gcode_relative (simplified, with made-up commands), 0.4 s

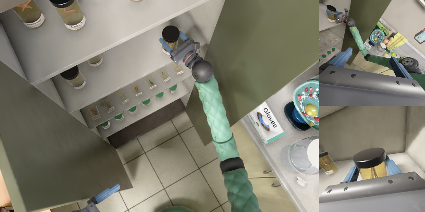R 956 -423 104, 98 19 0, 19 -98 0, 68. L 449 3 349, 10 -92 -38, -92 -23 32, 110. Camera 462 -98 1126, 23 -13 -96, -49 -87 0

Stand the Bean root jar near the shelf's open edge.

T1 G91 G1 X-0.5 Y0.6 Z-1.6 A0.0 B0.0 C0.0 S91.9
T2 G91 G1 X0.0 Y0.1 Z0.0
